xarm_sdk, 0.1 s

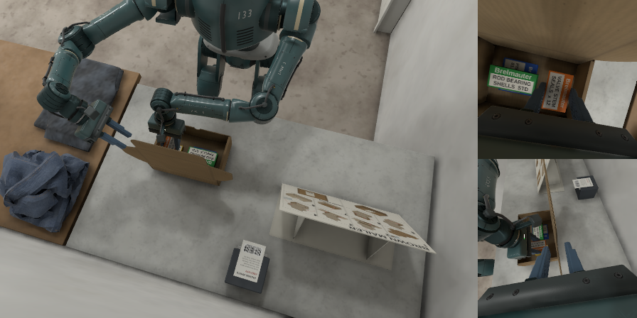R 533 -208 1084, 11 66 -74, 99 -2 13, 29. L 457 -131 903, 30 -1 -95, -4 -100 0, 44. Base. Camera 809 218 1951, -32 -9 -94, -23 97 -2
right.set_servo_cartesian([532.7, -207.9, 1084.2, 170.3, -41.2, 95.0])
right.set_gripper_position(224)
left.set_servo_cartesian([457.1, -131.3, 903.2, 180.0, -17.5, -2.1])
left.set_gripper_position(340)
base.move(0.0, 0.0, 0.0)

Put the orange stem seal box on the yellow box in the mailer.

right.set_servo_cartesian([532.9, -207.8, 1084.1, 170.3, -41.2, 94.9])
left.set_servo_cartesian([457.9, -130.7, 869.2, 179.9, -17.6, -2.1])
left.set_gripper_position(318)
